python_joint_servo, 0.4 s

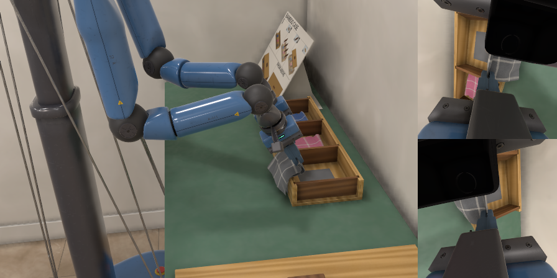R joints -1 -2 104 7 -73 -91, 526 -180 115, 47 12 -87, 88 0 47, 3. L joints -38 13 86 -12 -72 -52, 526 -80 117, 47 -12 -88, -88 0 -47, 4. Torso joints 785. Base. Camera 258 -1341 825, 3 88 -47, 100 -7 -7
right.servo_j([-0.023, -0.041, 1.809, 0.118, -1.274, -1.584])
right.gripper.move(0.003)
left.servo_j([-0.668, 0.220, 1.499, -0.208, -1.257, -0.916])
left.gripper.move(0.004)
torso.move(0.785)
base.move(0.000, 0.000, 0.000)

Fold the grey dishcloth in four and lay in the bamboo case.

right.servo_j([-0.022, 0.122, 1.521, 0.124, -1.152, -1.601])
right.gripper.move(0.000)
left.servo_j([-0.588, 0.370, 1.177, -0.182, -1.074, -0.965])
left.gripper.move(0.006)
